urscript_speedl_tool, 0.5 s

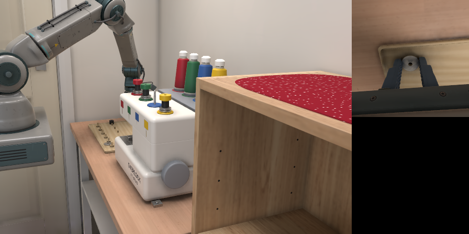R -174 440 1471, 0 100 0, 39 0 -92, 29. Camera 1160, 0 27 96, 100 -2 0

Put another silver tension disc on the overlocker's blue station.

speedl(in_tool([-0.008, 0.050, -0.105, 0.00, 0.00, 0.00]), a=5)
rq_move(252)
